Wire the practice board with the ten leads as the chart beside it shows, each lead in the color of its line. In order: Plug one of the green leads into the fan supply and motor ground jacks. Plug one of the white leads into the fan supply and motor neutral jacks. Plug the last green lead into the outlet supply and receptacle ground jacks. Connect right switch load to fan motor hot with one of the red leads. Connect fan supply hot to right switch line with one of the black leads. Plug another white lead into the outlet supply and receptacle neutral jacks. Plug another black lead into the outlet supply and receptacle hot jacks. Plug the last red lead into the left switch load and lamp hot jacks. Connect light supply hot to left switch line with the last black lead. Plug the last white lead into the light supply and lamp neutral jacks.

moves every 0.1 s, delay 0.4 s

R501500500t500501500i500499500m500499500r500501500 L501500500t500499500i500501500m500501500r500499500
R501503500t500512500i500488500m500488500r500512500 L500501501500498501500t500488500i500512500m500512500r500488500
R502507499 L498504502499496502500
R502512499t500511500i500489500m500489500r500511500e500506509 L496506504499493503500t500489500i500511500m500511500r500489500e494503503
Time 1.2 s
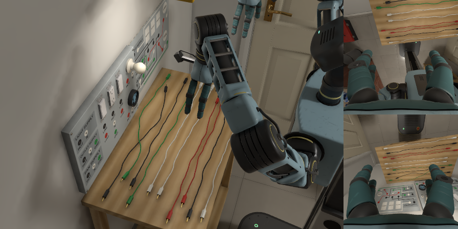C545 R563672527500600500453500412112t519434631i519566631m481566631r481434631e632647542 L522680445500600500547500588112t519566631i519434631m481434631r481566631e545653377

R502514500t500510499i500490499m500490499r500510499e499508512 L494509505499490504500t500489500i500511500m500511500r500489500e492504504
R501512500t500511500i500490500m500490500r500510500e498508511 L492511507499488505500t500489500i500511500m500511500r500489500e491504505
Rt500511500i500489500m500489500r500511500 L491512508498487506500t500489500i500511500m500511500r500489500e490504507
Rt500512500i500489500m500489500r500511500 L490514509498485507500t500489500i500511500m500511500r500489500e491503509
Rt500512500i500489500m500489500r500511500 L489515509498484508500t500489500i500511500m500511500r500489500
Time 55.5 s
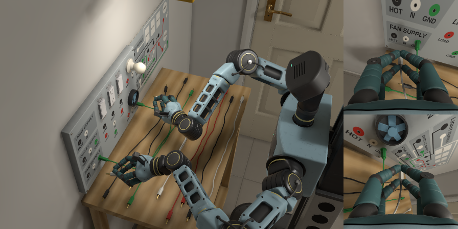C545 R487756516445519581525411538000t519494631i519506631m481509631r481491632e564710521 L456758439414544525520484597000t519505631i519493631m481491631r481509632e541730360

R474518503503494498500e489532506 L486498504
R482512507e493523506 L490499503
hold
hold
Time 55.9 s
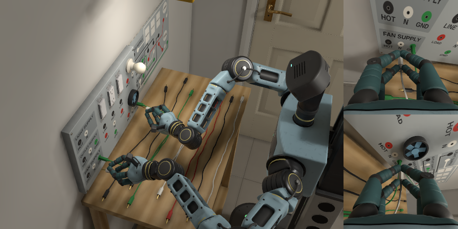C545 R478763510434517573512406532000t519494631i519506631m481509631r481491632e560719521 L451757440417542538534483592000t519505631i519493631m481491631r481509632e542732358

hold
hold
hold
hold
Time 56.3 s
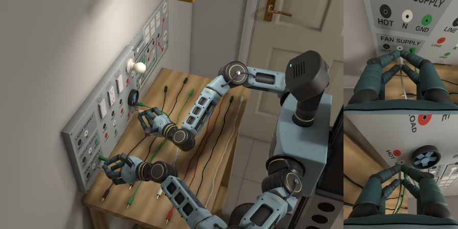C545 R474766512433516572512406532000t519494631i519506631m481509631r481491632e558724523 L449757441418541540536483592000t519505631i519493631m481491631r481509632e541732359

L502499501
R502499501
R502499502
hold
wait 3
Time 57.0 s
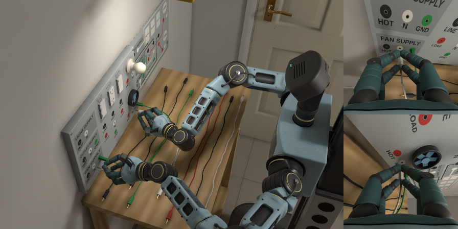C545 R474766512433516572512406532000t519494631i519506631m481509631r481491632e558724523 L449757441418541540536483592000t519505631i519493631m481491631r481509632e541732359

R499498501 L498499502
R496497501 L495499503
R495497502 L494499503
R494498502 L494499504
R495498502 L495499503
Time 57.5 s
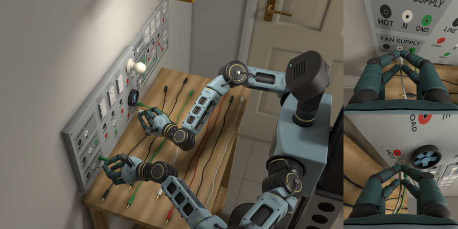C545 R474765512433516572512406532000t519494631i519506631m481509631r481491632e558724523 L448757441418541540536483592000t519505631i519493631m481491631r481509632e541732359

R494498503 L494498503
R494499504 L493499503
R494501505 L492501503
R493502506 L492502503
